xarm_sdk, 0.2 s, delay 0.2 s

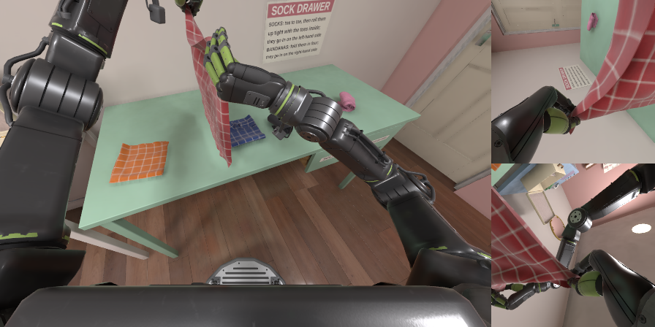R 447 49 610, 77 44 47, -50 87 0, 0, tips 16 49 123, 22 56 127, 4 51 126, -13 47 122, -27 49 110. L 750 167 618, 77 30 -57, -36 93 0, 0, tips 15 -43 125, 23 -54 127, 4 -49 124, -13 -47 122, -27 -49 110. Base. Head 0 52. Camera 99 0 720, 61 0 -79, 0 -100 0
right.set_servo_cartesian([447.2, 49.3, 609.9, -0.3, 62.1, 29.6])
right.set_gripper_position(0)
right.move_thumb(15.5, 48.7, 122.9)
right.move_index(21.5, 55.6, 127.1)
right.move_middle(3.7, 51.3, 126.0)
right.move_ring(-12.9, 46.9, 121.9)
right.move_little(-27.4, 48.7, 109.5)
left.set_servo_cartesian([750.0, 167.5, 617.8, 179.7, 55.5, -159.1])
left.set_gripper_position(0)
left.move_thumb(15.4, -42.6, 124.6)
left.move_index(23.0, -54.1, 126.7)
left.move_middle(4.0, -48.6, 124.4)
left.move_ring(-12.6, -46.9, 121.7)
left.move_little(-27.2, -48.8, 109.6)
base.move(0.0, 0.0, 0.0)
head.move(0.0, 52.0)

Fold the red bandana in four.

right.set_servo_cartesian([447.3, 49.0, 609.8, -0.3, 62.1, 29.5])
right.move_thumb(19.4, 77.6, 106.0)
right.move_index(18.8, 30.2, 116.1)
right.move_middle(5.3, 40.8, 120.2)
right.move_ring(-13.0, 47.6, 122.0)
right.move_little(-27.5, 49.4, 109.6)
left.set_servo_cartesian([750.1, 167.2, 617.8, 179.7, 55.5, -159.1])
left.move_thumb(19.2, -76.9, 106.3)
left.move_index(18.8, -32.0, 116.4)
left.move_middle(4.7, -41.0, 120.5)
left.move_ring(-12.6, -47.6, 121.7)
left.move_little(-27.1, -49.3, 109.6)
base.move(0.0, 0.1, 0.0)
